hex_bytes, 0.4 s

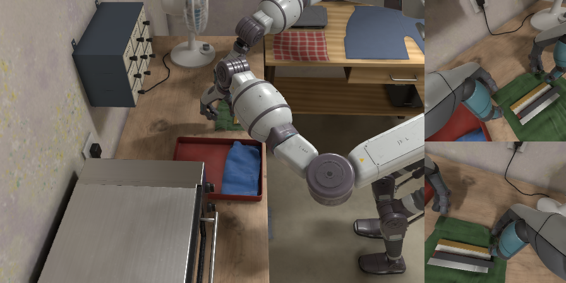R 32 989 1182, 18 94 -28, -92 26 28, 29, tips 21 34 154, 30 83 155, 6 83 154. L 1 956 1012, 31 95 7, 92 -28 -27, 46, tips 22 -25 153, 30 -91 154, 6 -91 154. Base. Camera 1855, -3 74 67, 100 4 0

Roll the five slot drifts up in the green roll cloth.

7D182581A7337C8799E668028448008007B18018007B08008008008008008008009B8800800800800800800800800800800800800
